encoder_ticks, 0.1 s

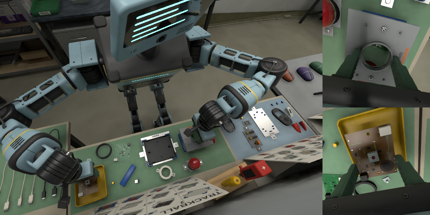R joints 118 65 -75 111 -89 99 -135, 482 -345 69, 0 0 -100, 1 -100 0, 69. L joints 136 40 -98 118 100 -84 -14, 444 144 66, -2 -3 -100, -100 1 2, 57. Torso joints 304. Base. Camera 639 -105 727, -50 17 -85, 29 96 3
3385,2785,1189,3308,1031,3179,511,69,3595,2501,934,3390,3182,1087,1894,57,304,0,0,2048

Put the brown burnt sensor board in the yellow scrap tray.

3369,2785,1184,3301,1016,3162,503,57,3595,2501,935,3389,3182,1087,1894,45,304,0,0,2048
